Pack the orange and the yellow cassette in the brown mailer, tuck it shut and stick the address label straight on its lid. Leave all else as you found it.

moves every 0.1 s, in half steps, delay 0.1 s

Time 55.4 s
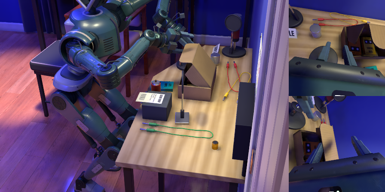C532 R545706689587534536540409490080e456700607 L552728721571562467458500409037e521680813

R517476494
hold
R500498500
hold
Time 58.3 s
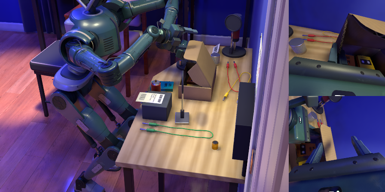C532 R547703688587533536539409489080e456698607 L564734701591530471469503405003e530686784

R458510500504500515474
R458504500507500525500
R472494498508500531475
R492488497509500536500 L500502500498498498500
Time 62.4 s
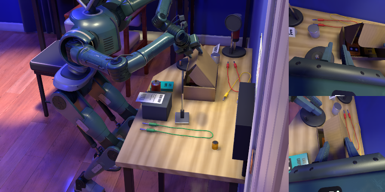C532 R550721685548572550587453485045e464699613 L556728717570567475466500406030e523676804

R477526503497500490500 L592496479511490538510e514494445
R479526503498500488500 L586504460509488534500
R481524503498500488500 L575512440508488529514
R488516500 L552526420507490523500
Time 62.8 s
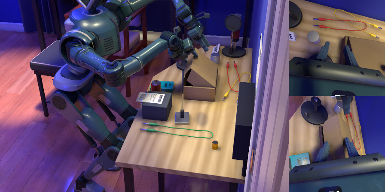C532 R545726685554569549583446486045e459702609 L575728710551585486474500404046e527677788

Re494496497 L531534407506490517516
L518540402504490513500
R500500500 L516542403503492510507
L516554430501494506500
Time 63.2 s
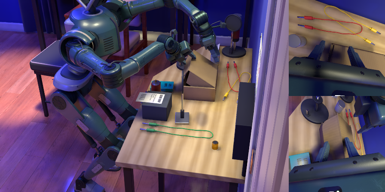C532 R544728685555568549582444486045e459701609 L581735691540591492481500402070e527684762

R500500500500500498497 L514562460502496502500
R502500500499500492500 L500552486
R502502500497500481497 L482532499
R504504499495500475500 L481514503
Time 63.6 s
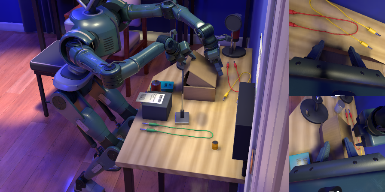C532 R544728685558566548579441486041e457702608 L582745684538592493483500402070e527689755

R506504499494500471500
R508506499496500473500
R508506499497500477500
R506506499498500486500
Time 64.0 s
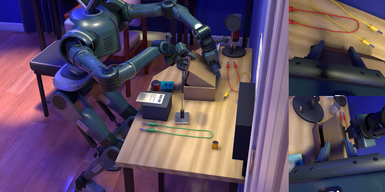C532 R545729685569555546567426489040e454706606 L581746684539592493482501402070e527689756

R504502499499500494497
hold
hold
hold
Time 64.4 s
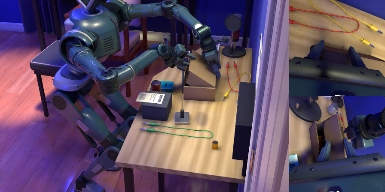C532 R546729685572552546563423489038e454707606 L581746684539592493482501402070e527689756

hold
R500508500
R498516500
R496524501
R494526501
R494526501
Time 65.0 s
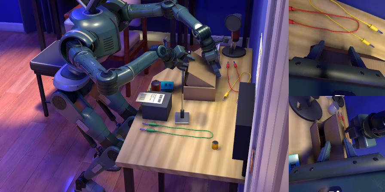C532 R545732685572552546563423489038e453709605 L581746684539592493482501402071e527689756

R494524501
R498514500
hold
hold
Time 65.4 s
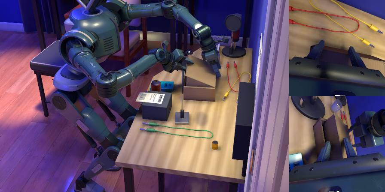C532 R544735686572552546563423489038e453710605 L581746684539592493482501402070e527689756

R500504502502500514500
R495506503504502527500e517474508
R493504505505500533500
R491506505505500533503
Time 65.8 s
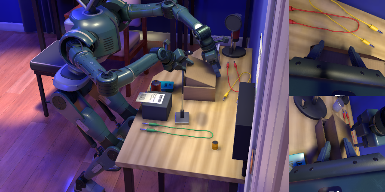C532 R543736686565560547572432487038e455707606 L581746684539592493482501402070e527689756

R489512505504500529500
R487520504503500521500
R490524503502498512500
R492528503
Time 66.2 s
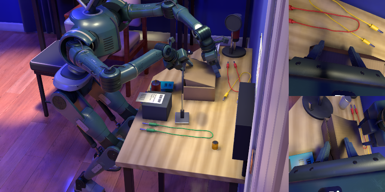C532 R541739687554569549583446485042e457706608 L580746684539592494482500402070e527689756

R494528501
R496528501
R498526500
R500522500
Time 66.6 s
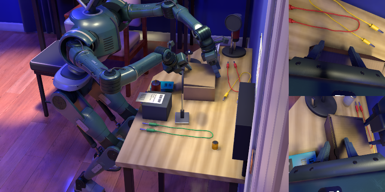C532 R540744687552569549584447486042e456708607 L580746684539592493482500402070e527689756

R500516500
hold
hold
R500506500
R500510500
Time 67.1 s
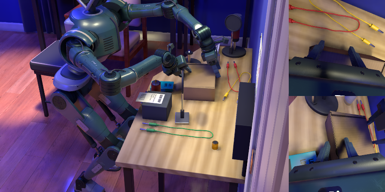C532 R540746687553569549583447486042e456709607 L580746684539592493482500402070e527689756

hold
R500506500 L500498500
R492488497 L496482501
R485462492e491474493 L487462504500500500496
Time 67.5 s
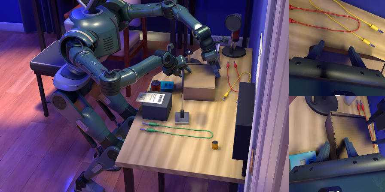C532 R539746687553569549583447486041e456709607 L580745684538592494483500402070e527689756

R474432480500502498500e474462482 L480446511500502500500
R464422467499502494500 L477442519500504500486
R455436443497502490500 L477446531500508502500
R452454423496502483500 L474452543500512502486
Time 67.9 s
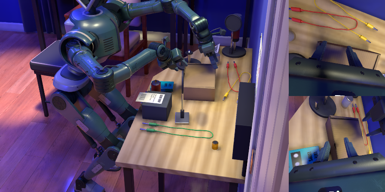C532 R532732679556568548581443485041e446703602 L576734688538592492480500402056e527682763

R450468410495504479500 L473458551500512502500
R448472408495504477500 L472458553502512502489
R446476412495502479500 L476464545502512502500
R442480413495502479500 L481472538502510502500
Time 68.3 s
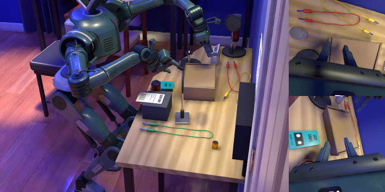C532 R521726661567559544571431486041e422704595 L570725699536593489471500404036e527677777

R432486420495504479500 L489484521e496486526
R425492427495504479497 L497494508500502500500e499490510
R418500434495504481500
R414508439496502483500
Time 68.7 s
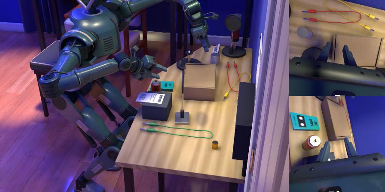C532 R505724645577550541559421486038e392703599 L569723701536593488468500405036e527675780

R409510443496502483500e363496558
R409508443494504483500e375508569
R407508445494504483500
R410514447494502483500
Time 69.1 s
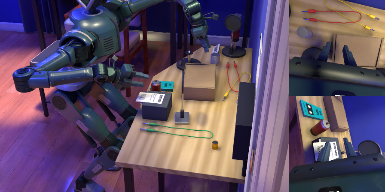C532 R486725634583541537549414487038e365704613 L569723701536593488469500405036e527675780

R424528455496500485497
R440544465497500490500
R466554481
R487552494
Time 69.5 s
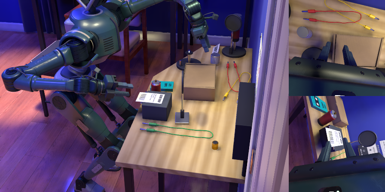C532 R474733627587534536541409488035e353712626 L569723701536593488469500405036e527675780

R498534498
hold
hold
hold
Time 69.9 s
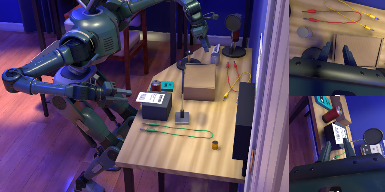C532 R474737626586535536541410489035e353712626 L569723701536593488469500405036e527675780

R517504510
R531508521500498500500
R539510524
R538510519
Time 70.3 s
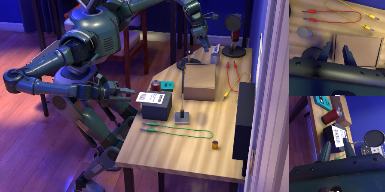C532 R479739630586535537541410489035e357711621 L569723701536593488469500405036e527675780

R534510515
R531508512
R519504509
hold
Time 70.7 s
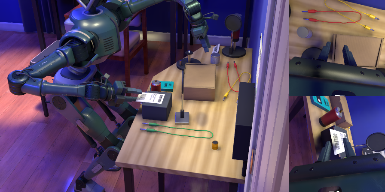C532 R485740632586535537541410489035e363709615 L569723701536593488469500405036e527675780

R500500500
R498500498500500498465
hold
R500500500
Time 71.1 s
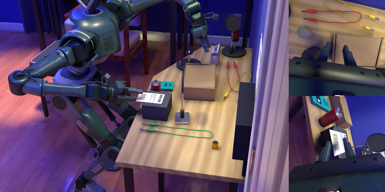C532 R485740632586534537541409489026e363710616 L569723701536593488469500405036e527675780

hold
hold
hold
R500502500500500502500
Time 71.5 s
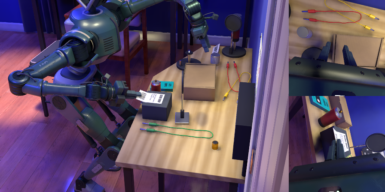C532 R485739632587534537540409490001e363710616 L569723701536593488469500405036e527675780

hold
hold
R500484500
R502460498501500504500
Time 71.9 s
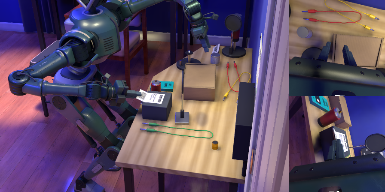C532 R485739632586534537541409490000e363709615 L569723701536593488469500405036e527675780

R502430500503500508500
R503414505504500513500e507476491
R526420520504498513500e532480470
R549440537505498511500e563480452 Le500500500
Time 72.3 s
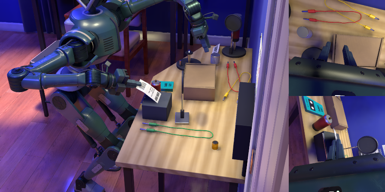C532 R487723633583540538547413488000e366704613 L569723701536593488469500405036e527675780

R572470550503498508500e589484440
R583492558501498504500
R587500559502498500500
R588502561502498500500
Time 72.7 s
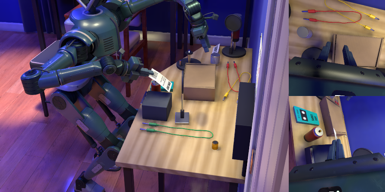C532 R503720645581544540551415488000e387702600 L569723701536593488469500405036e527675780

R588504561502498500500
R588506561502498500500
R586506561502498500500
R586504561500498502500
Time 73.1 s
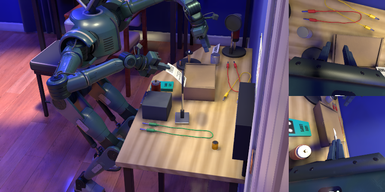C532 R522720657580543542552415489000e414705595 L569723701536593488469500405036e527675780

R589504559500498502500e622504511
R589504559e616500520
R585506556500498502500
R581508554500498502500
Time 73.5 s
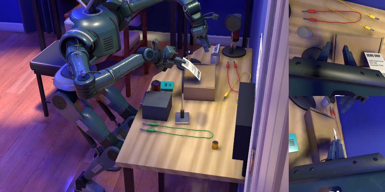C532 R540721670579544543553416489000e439706599 L569724701536593489469500405036e527675780

R569506544
R550504533
R526502516500500500500
R507502505
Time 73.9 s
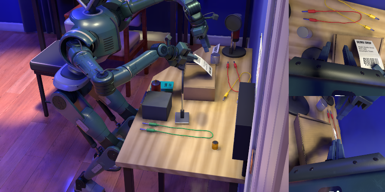C532 R551721677578545543554416490000e452707604 L569723701536593488469500405036e527675780

hold
hold
R494516501
R489532505 L501502496
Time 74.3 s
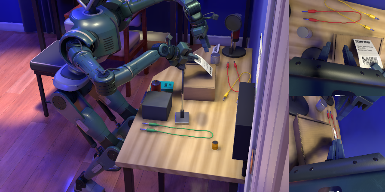C532 R551722677578544543553416490000e451708604 L569723701536593488469500405036e527675780

R485538506 L499506478500496502500
R483532506 L498512453500492502500
R483532504 L496518427502490502500
R484532502 L497524409502488502500
